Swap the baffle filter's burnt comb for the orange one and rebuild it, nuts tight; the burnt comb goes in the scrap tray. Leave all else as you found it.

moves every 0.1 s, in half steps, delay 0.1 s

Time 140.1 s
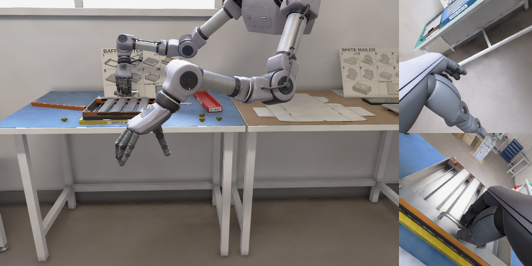C520 R413590643500600500515500401000t515538625i521555627m505552626r489553622l470554609e486536659 L465584442500600500595500530096t515512623i526395624m505394625r484394622l460398603e556551490

Rt501510496i499493496m500499498r500499499
Rt502516493i499490495m500497497r500498499
Rt502517493r500498499
Rt502515495m500497499r500498499l500498499
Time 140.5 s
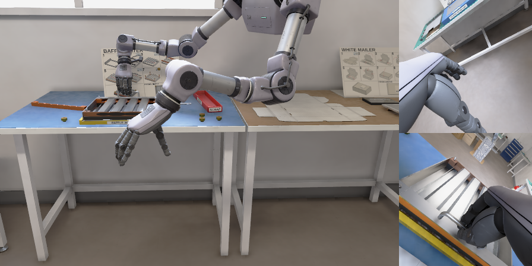C520 R414590643500600500515500401000t515541624i521553625m505551624r489552622l471550610e486536659 L465584442500600500595500530096t515512623i526395624m505394625r484394622l460398603e556551490

Rr500498499
Rr500497499
Rr500498499l500499500
hold
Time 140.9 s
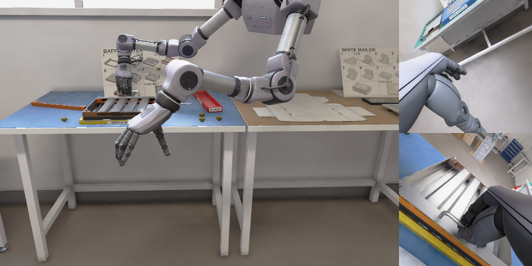C520 R414590643500600500515500401000t515541624i521553625m505550624r489551622l471550609e486536659 L465584442500600500595500530096t515512623i526395624m505394625r484394622l460398603e556551490

hold
hold
Ri500494498l499502500
hold
Rl499502500
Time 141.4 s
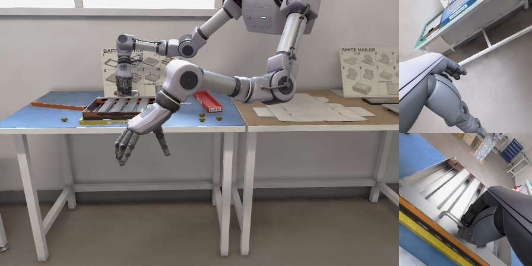C520 R414590643500600500515500401000t515541624i521553625m505551624r489552622l471550610e485536659 L465584442500600500595500530096t515512623i526395624m505394625r484394622l460398603e556551490

Rt502513495l499502500
Rl499503500
hold
hold
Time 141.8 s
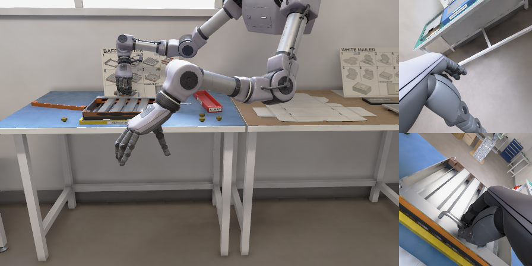C520 R414590643500600500515500401000t515542624i521554626m505551625r489552622l471554610e485536659 L465584442500600500595500530096t515512623i526395624m505394625r484394622l460398603e556551490

hold
hold
R498490499
R498482499
R499476502
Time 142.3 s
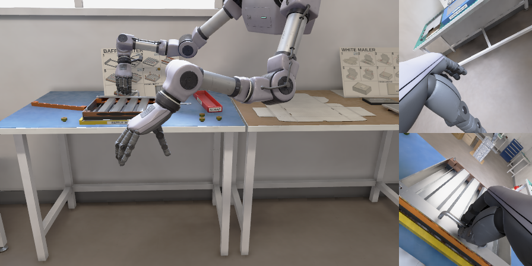C520 R413589643500600500515500401000t515542624i521554626m505551625r489552622l470555610e485536659 L465584442500600500595500530096t515512623i526395624m505394625r484394622l460398603e556551490

R499474502
R497472500
R497472498
R500482500
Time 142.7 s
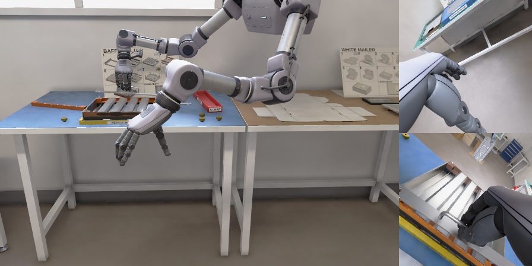C520 R413584643500600500515500401000t516543623i521554626m505551625r489551621l470555610e486536661 L465584442500600500595500530096t515512623i526395624m505394625r484394622l460398603e556551490

hold
R500496500
hold
hold
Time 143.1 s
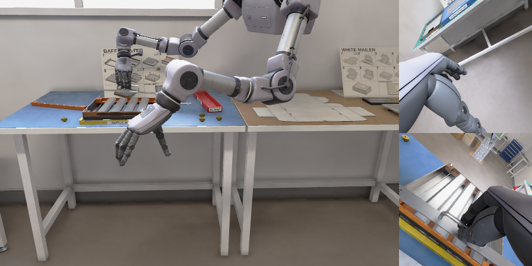C520 R414582643500600500515500401000t516543623i521554626m505551625r489551621l470555610e486536661 L465584442500600500595500530096t515512623i526395624m505394625r484394622l460398603e556551490

R499492502
R499484502
R499478502
R500480500
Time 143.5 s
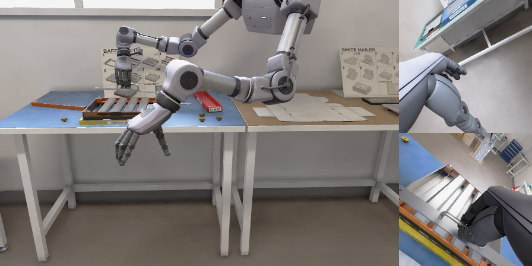C520 R413580643500600500515500401000t516543623i521554626m505551625r489551621l470555610e486536661 L465584442500600500595500530096t515512623i526395624m505394625r484394622l460398603e556551490

R500488500
R500494500
hold
hold
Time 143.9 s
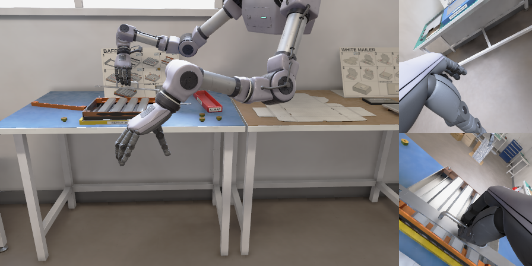C520 R413578643500600500515500401000t516543623i521554626m505551625r489551621l470555610e486535662 L465584442500600500595500530096t515512623i526395624m505394625r484394622l460398603e556551490

B499500500
B495501500
B486504500
B475507500
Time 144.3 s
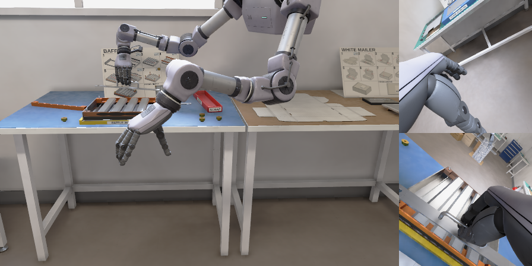C520 R414578643500600500515500401000t516543623i521554626m505551625r489551621l470555610e486535662 L466584443500600500595500530096t515512623i526395624m505394625r484394622l460398603e557551490

R506502499 B465510500
B457512500
B449514500
B443515500
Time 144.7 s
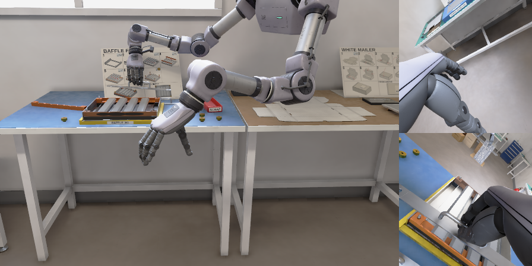C520 R431578644500600500515500401000t516543623i521554626m505551625r489551621l470555610e500535663 L482584443500600500595500530096t515512623i526395624m505394625r484394622l460398603e571551491

B437517499
B435518499
B432519500
B433518500
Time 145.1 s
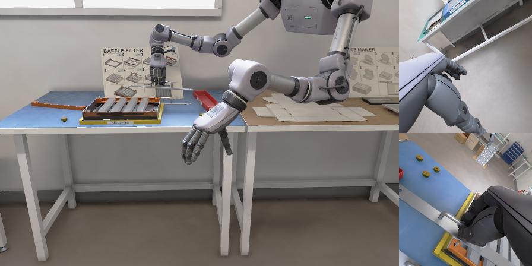C520 R458578645500600500514500401000t516543623i521554626m505551625r489551621l470555610e527535664 L509584444500600500595500530096t515512623i526395624m505394625r484394622l460398603e597551492

B435518500
B438517499
B442516500
B449514500
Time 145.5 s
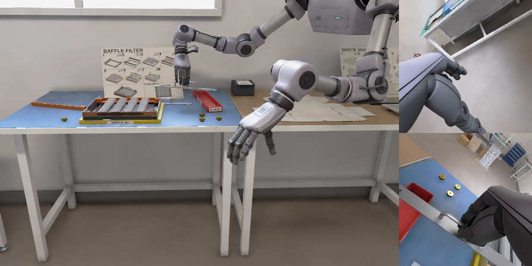C520 R487578647500600500514500401000t516543623i521554626m505551625r489551621l470555610e556535665 L538584446500600500595500530096t515512623i526395624m505394625r484394622l460398603e625551493

B458512500
B467509499
B476506500
B486504500
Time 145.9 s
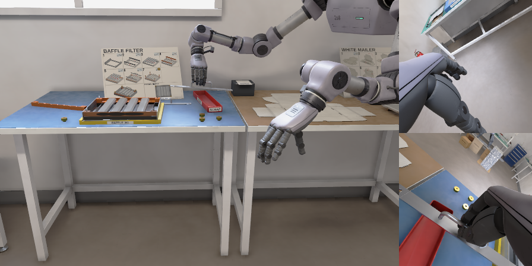C520 R504578647500600500514500401000t516543623i521554626m505551625r489551621l470555610e575535666 L555584446500600500595500530096t515512623i526395624m505394625r484394622l460398603e645551494

hold
hold
hold
hold
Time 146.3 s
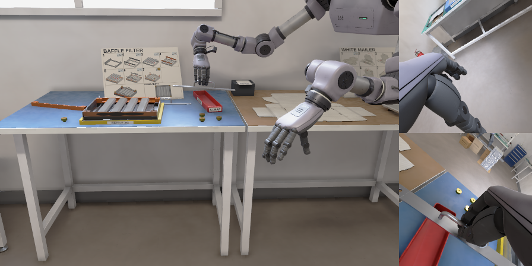C520 R506578647500600500514500401000t516543623i521554626m505551625r489551621l470555610e579535666 L557584446500600500595500530096t515512623i526395624m505394625r484394622l460398603e649551494

hold
hold
hold
hold
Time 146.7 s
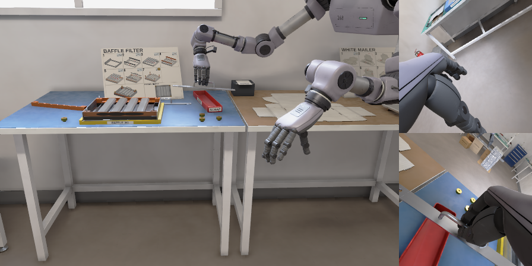C520 R506578647500600500514500401000t516543623i521554626m505551625r489551621l470555610e579535666 L557584446500600500595500530096t515512623i526395624m505394625r484394622l460398603e648551494

R511504506500512500500
R520510513500526500500
R530516517500534497500
R530514517500538497500
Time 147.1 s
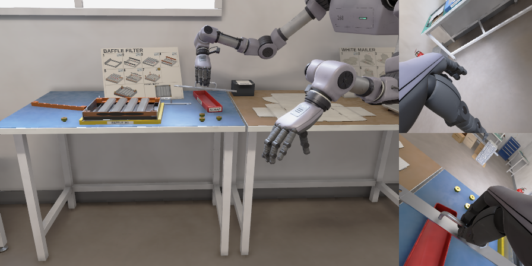C520 R509580649500600500502500400000t516543623i521554626m505551625r489551621l470555610e583538670 L557584446500600500595500530096t515512623i526395624m505394625r484394622l460398603e648551494

R526512515498538499500
R525512514498538499500
R525514514498538499500
R525512514498538499500
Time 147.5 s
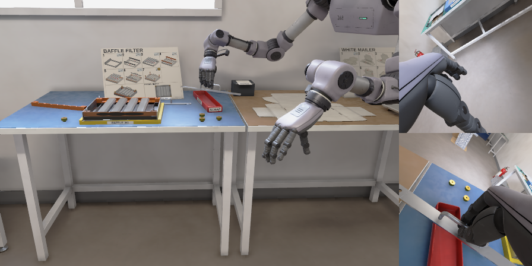C520 R515583652502600499475500403000t516543623i521554626m505551625r489551621l470555610e595542681 L557584446500600500595500530096t515512623i526395624m505394625r484394622l460398603e648551494

R525512514500538500500
R523510512500538500500
R523512512498538499500
R522512514498536499500
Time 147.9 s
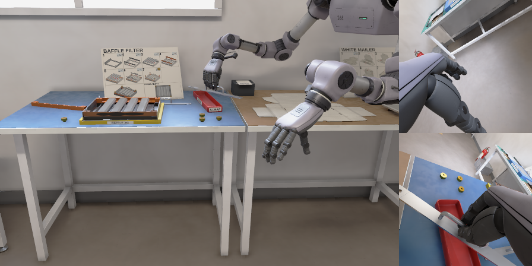C520 R520586654502600498449500414000t516543623i521554626m505551625r489551621l470555610e607543691 L557584446500600500595500530096t515512623i526395624m505394625r484394622l460398603e648551494

R524512515498536499500
R522510514498538499500
R523512512498538499500
R523512512498538499500
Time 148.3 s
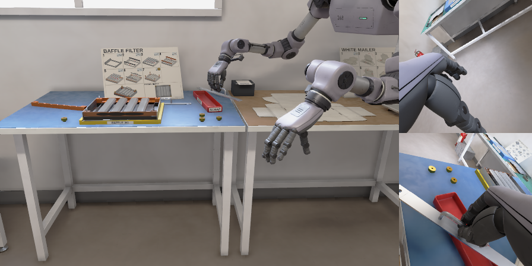C520 R525588657503600496427500431000t516543623i521554626m505551625r489551621l470555610e617542697 L557584446500600500595500530096t515512623i526395624m505394625r484394622l460398603e648551494

R525512514500538500500
R525512514500538500500
R526512512498538499500
R525514514498538499500
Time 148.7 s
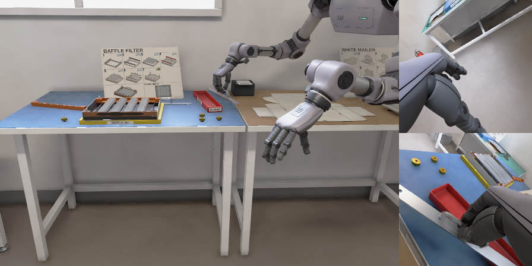C520 R530591660502600495412500453000t516543623i521554626m505551625r489551621l470555610e626542701 L557584446500600500595500530096t515512623i526395624m505394625r484394622l460398603e648551494

R523520512497538500500
R520526510499536502500
R515532506500532500500
R511538506500524500500
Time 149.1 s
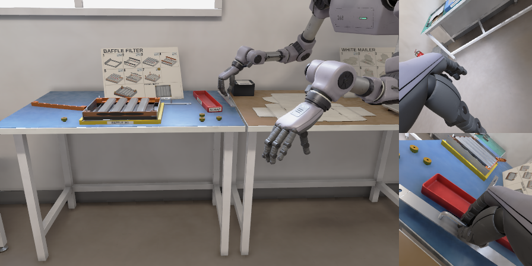C520 R535596662501600493402499479000t516543623i521554626m505551624r489551621l470555610e635545699 L557584446500600500595500530096t515512623i526395624m505394625r484394622l460398603e648551494

R505534504500512500500
R502526501
R500512500
hold
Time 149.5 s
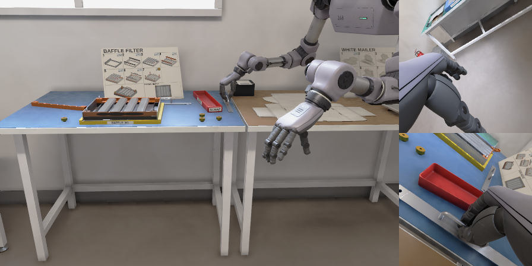C520 R536603663500600493401499487000t516543623i521554626m505551624r489551621l470555610e639550693 L557584446500600500595500530096t515512623i526395624m505394625r484394622l460398603e648551494

hold
hold
R499500502t501506498i500496499m500499500r500499500
Rt500499500i500499500m500499500r500499500
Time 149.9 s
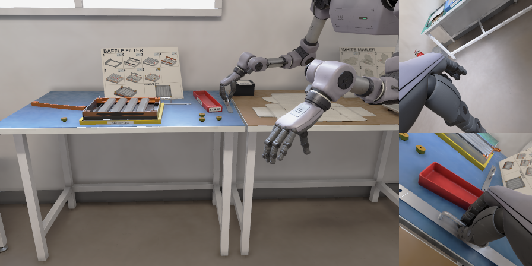C520 R536603663500600493401499487000t516543623i521554626m505551625r489551621l470555610e639550692 L557584446500600500595500530096t515512623i526395624m505394625r484394622l460398603e648551494

Ri500501500m500501500r500501500l500501500
R498498499
Rt500500499i500501500m500502500r500502500l500502500
Ri500501500m500502500l500502500
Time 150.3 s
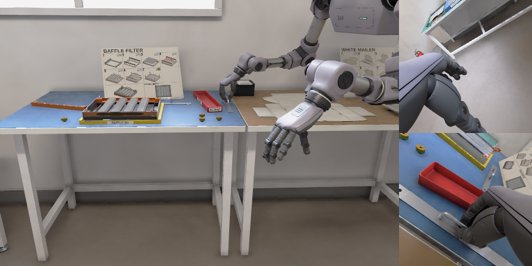C520 R536603663500600493401499487000t515540624i521556626m505552625r489552622l470556610e639550692 L557584446500600500595500530096t515512623i526395624m505394625r484394622l460398603e648551494

Rt500496500i500505500m500506500r500505500l499505500
Rt500490500i501508499m500510500r499510500l499507500
Rt500486500i501509499m500511500r499510500l499507500
Rt500491501i501506500r499508500l499506500
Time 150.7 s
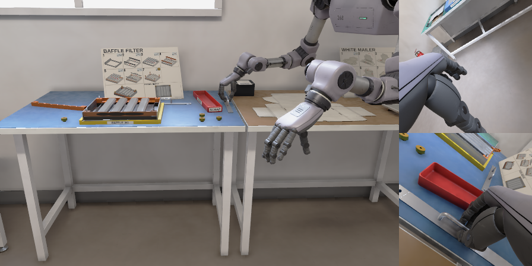C520 R536603663500600493401499487012t515534624i522562626m505560625r488560622l469562610e639550692 L557584446500600500595500530096t515512623i526395624m505394625r484394622l460398603e648551494

Rt500497501
hold
R500492500
R500478500i500499500
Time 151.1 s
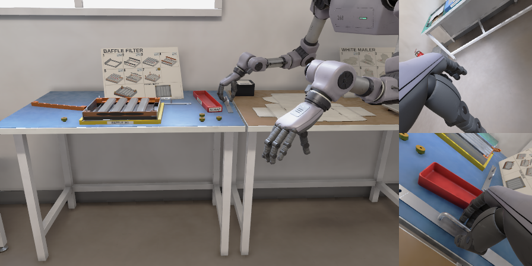C520 R536603663500600493401499487023t515528624i522566626m505565625r488565622l468567610e639550692 L557584446500600500595500530096t515512623i526395624m505394625r484394622l460398603e648551494

R497460500500502500500
R492438501500504500500
R468434503501506498500
R430448507503510500500
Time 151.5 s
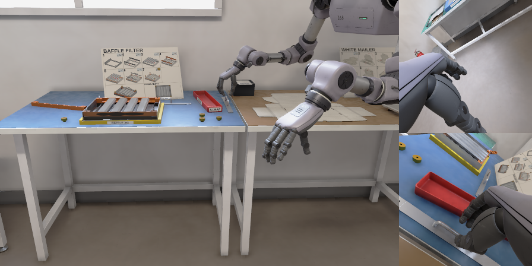C520 R535593663500600493401499489022t515528624i522565626m505565625r488565622l468567610e637547697 L557584446500600500595500530096t515512623i526395624m505394625r484394622l460398603e648551494

R400468510503516500500
R390486507503518500500
R388498509504518501500
R387502510504520501500
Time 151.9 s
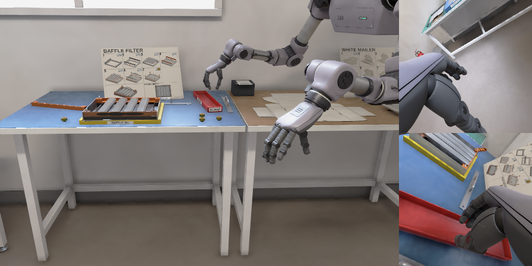C520 R514587665500600495400500500022t515528624i522565626m505565625r488565622l468567610e621550688 L557584446500600500595500530096t515512623i526395624m505394625r484394622l460398603e648551494

R387500510504520501500
R388500509507520500500
R391500508507518500500
R398502506504516501500
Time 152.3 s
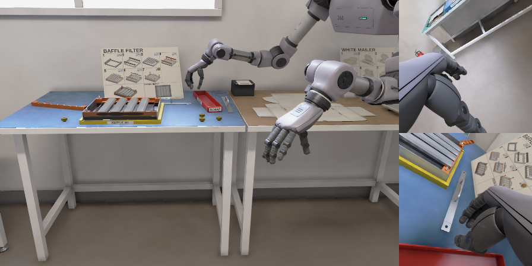C520 R491587668500600498401501514022t515528624i522565626m505565625r488565622l468567610e599550670 L557584446500600500595500530096t515512623i526395624m505394625r484394622l460398603e648551494

R418500506504512501500
R442500504504508501500
R466502502
hold
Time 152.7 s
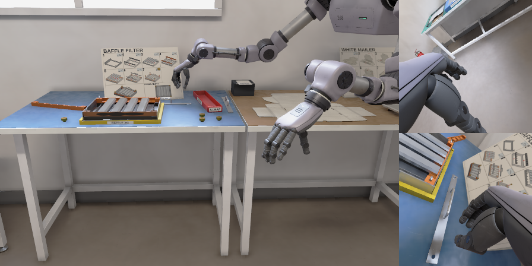C520 R476587669501600499402501521022t515528624i522565626m505565625r488565622l468567610e581541658 L557584446500600500595500530096t515512623i526395624m505394625r484394622l460398603e648551494

hold
hold
hold
hold
B501500500
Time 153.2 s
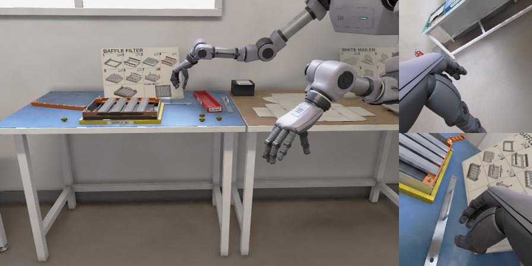C520 R475587669500600500402500521022t515528624i522565626m505565625r488565622l468567610e580539657 L557584446500600500595500530096t515512623i526395624m505394625r484394622l460398603e648551494

B506497504
R498500499 B516493510
B529488517
B540484523
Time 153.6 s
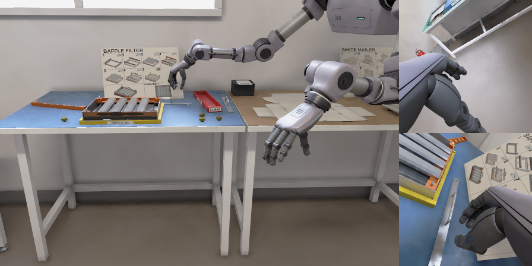C520 R470588666500600500402500520022t515528624i522565626m505565625r488565622l468567610e576539656 L556584445500600500595500532096t515512623i526395624m505394625r484394622l460398603e647551494

B549481529
B556479533
B560477535
B562476536
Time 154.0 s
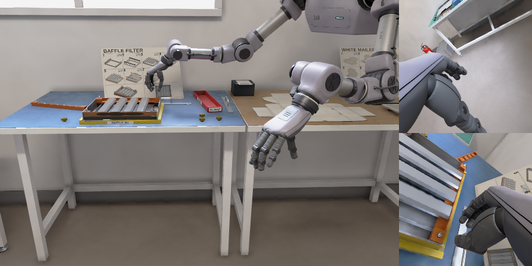C520 R440587650500600500401500511022t515528624i522565626m505565625r488565622l468567610e550539649 L546584437500600500592500540096t515512623i526395624m505394625r484394622l460398603e634551493

B561476536
B557478534
B551480530
B543483526
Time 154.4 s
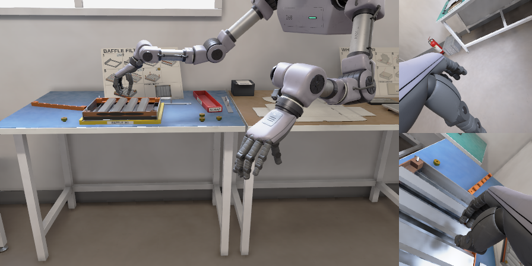C520 R408587627500600500400500501022t515528624i522565626m505565625r488565622l468567610e517539638 L535584426500600500587500549096t515512623i526395624m505394625r484394622l460398603e617551492

B534487521
B522491513
B510496506
hold
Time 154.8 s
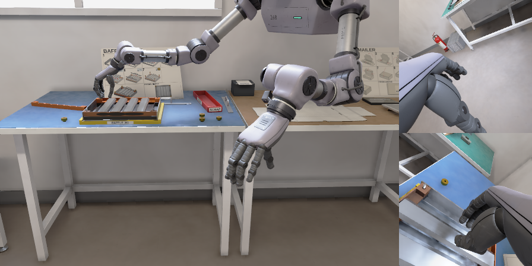C520 R393587614500600500400500495022t515528624i522565626m505565625r488565622l468567610e498539629 L530584420500600500584500554096t515512623i526395624m505394625r484394622l460398603e607551490

hold
hold
hold
hold
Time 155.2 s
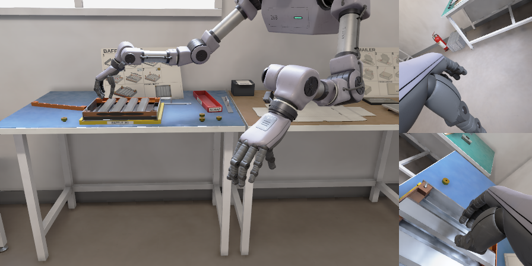C520 R394587614500600500400500495022t515528624i522565626m505565625r488565622l468567610e498539629 L531584420500600500584500554096t515512623i526395624m505394625r484394622l460398603e607551490

hold
hold
Rt499497501i500504501m500502501
Rt499487502i501516502m500510502r501494497l501496499
